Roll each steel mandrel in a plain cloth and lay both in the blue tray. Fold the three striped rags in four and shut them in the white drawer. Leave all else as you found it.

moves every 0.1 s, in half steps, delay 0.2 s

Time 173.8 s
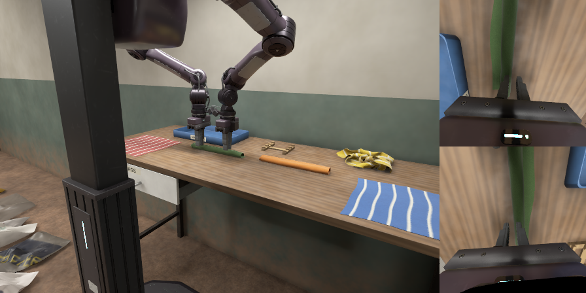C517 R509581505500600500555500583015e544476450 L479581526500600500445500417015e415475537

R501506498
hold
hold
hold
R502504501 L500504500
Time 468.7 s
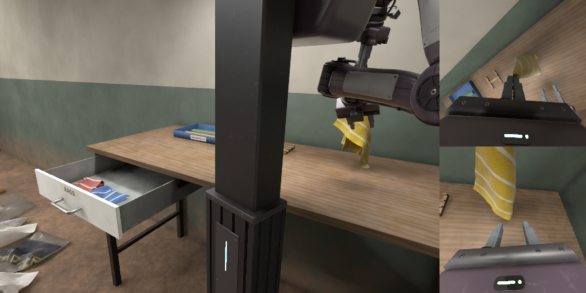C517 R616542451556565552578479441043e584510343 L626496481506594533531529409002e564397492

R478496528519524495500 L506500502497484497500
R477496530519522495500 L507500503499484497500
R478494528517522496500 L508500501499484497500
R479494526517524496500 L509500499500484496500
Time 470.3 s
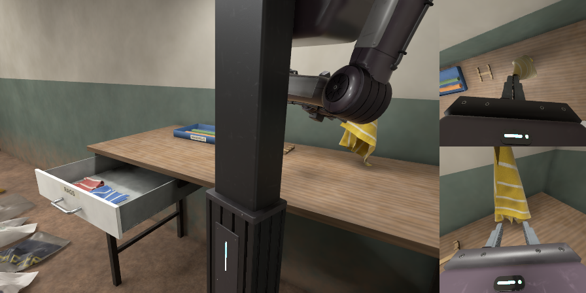C517 R605540465580544540545500411043e564511366 L631496483503595531557523421002e568401491

hold
hold
hold
hold
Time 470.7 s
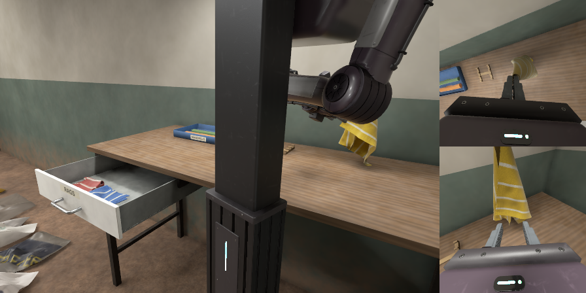C517 R605540465580544540545500411043e564511366 L631497483503595531557524421002e568401491

hold
hold
hold
hold
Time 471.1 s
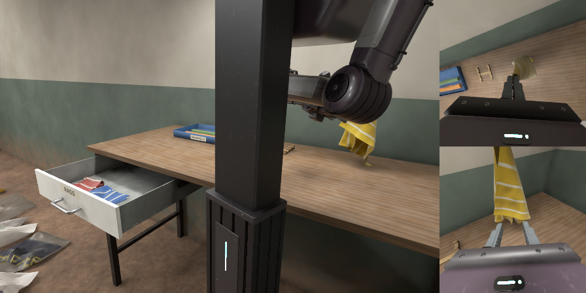C517 R605540465580544540545500411043e564511366 L631497483503595531557524421002e568401491

hold
hold
hold
hold
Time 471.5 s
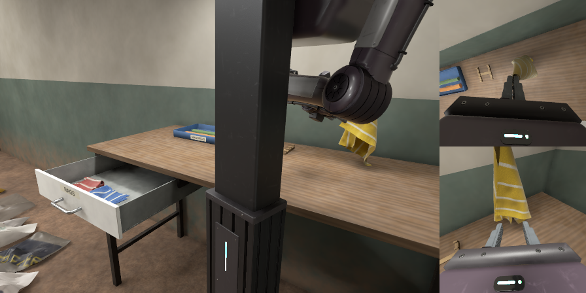C517 R605540465580544540545500411043e564511366 L631497483503595531557523421002e568401491

hold
L499494497
L499490497
L499484497
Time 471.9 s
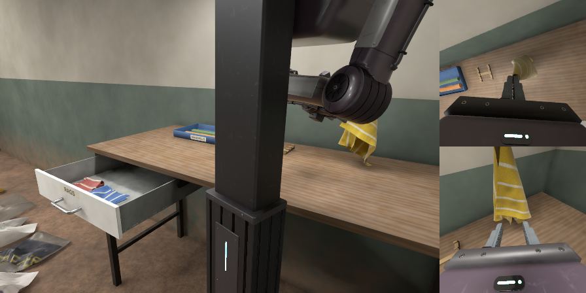C517 R605540465580544540545500411043e564511366 L631496483503595531557524421002e568401491

L498480499
L496478499502498501500
L496476499
L499476497e496484488
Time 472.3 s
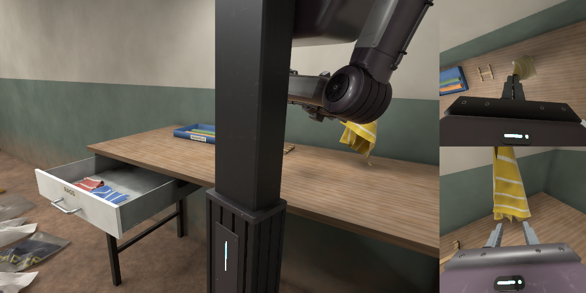C517 R605540465580544540545500411043e564511366 L631492483503595531557524422002e567399490

L501478498e494478483
L499484497e496482483
L498490499e498488488
L498494499
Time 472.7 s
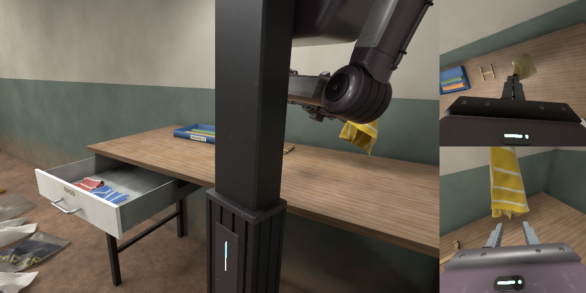C517 R605540465580544540545500411043e564511366 L631488483503595532557524422002e566395487

hold
hold
hold
hold
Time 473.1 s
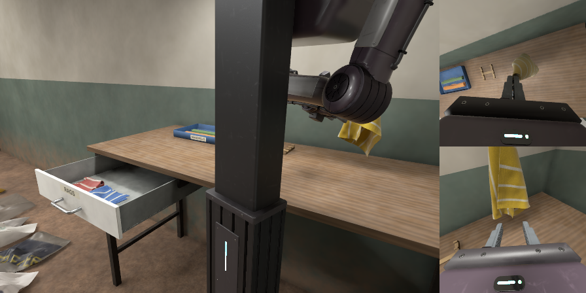C517 R605540465580544540545500411043e564510366 L631488483503595531557524422002e565394487

hold
hold
hold
hold
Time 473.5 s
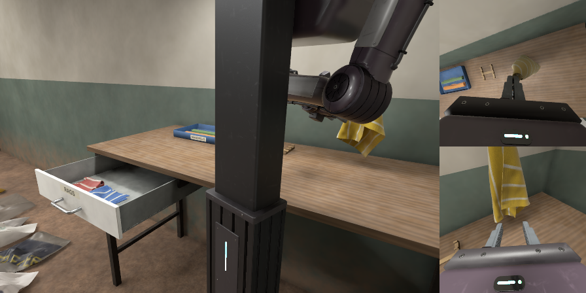C517 R605540465580544540545500411043e564510366 L631488483503595531557524422002e565394487

hold
hold
hold
hold
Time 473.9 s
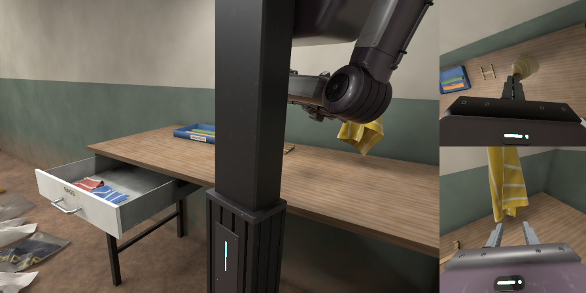C517 R605540465580544540545500411043e564510366 L631488483503595531557524422002e565394487

hold
hold
hold
hold
